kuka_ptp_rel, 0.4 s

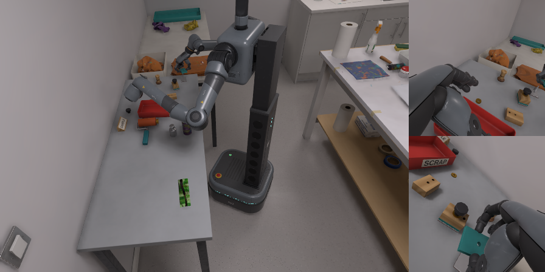R joints 16 47 -34 125 41 -67 15, 504 -114 969, 0 1 -100, 76 65 1, 21, tips 16 21 108, 26 71 109, 6 45 63, -14 42 56. L joints -6 56 14 114 102 -68 12, 483 292 1063, -19 -71 -67, -97 26 0, 96, tips 17 13 122, 29 -106 123, 6 -107 125, -18 -107 121. Torso joints 744. Base. Camera -394 1221 1873, 36 -62 -69, -89 -45 -6

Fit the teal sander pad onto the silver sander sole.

R: PTP_REL {A1 0.53, A2 0.23, A3 4.02, A4 -2.05, A5 -2.83, A6 -3.11, A7 7.54}
R: GRIP(5.7)
